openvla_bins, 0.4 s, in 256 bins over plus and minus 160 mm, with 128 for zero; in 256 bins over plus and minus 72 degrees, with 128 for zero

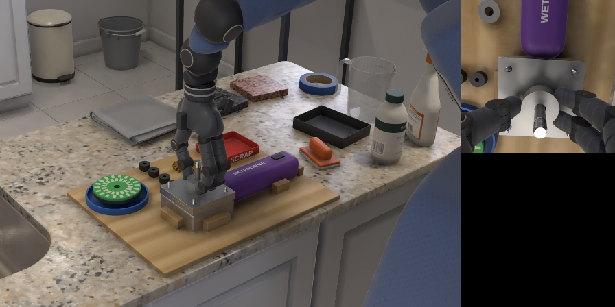R -68 47 1551, -5 88 47, 64 39 -67, 36, tips 0 -30 177, 15 28 179, -15 28 178. Base. Camera 1784, 4 -88 -47

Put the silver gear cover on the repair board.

128 128 128 128 128 128 30 128 142 122 128 116 125 128 118 125 128 128 128
